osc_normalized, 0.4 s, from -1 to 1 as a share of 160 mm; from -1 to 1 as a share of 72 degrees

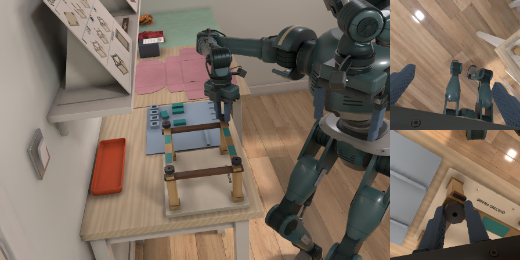R 334 -273 162, 0 0 -100, -12 99 0, 27. L 450 214 398, 0 0 -100, 0 -100 0, 110. Base. Camera 1086 547 840, -51 -66 -55, -76 65 -8

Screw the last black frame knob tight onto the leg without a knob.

[0.000, -0.002, 0.000, 0.000, -0.002, -0.667, 1.00, 0.000, 0.000, 0.000, 0.000, 0.000, 0.000, -1.00, 0.000, 0.000, 0.000]
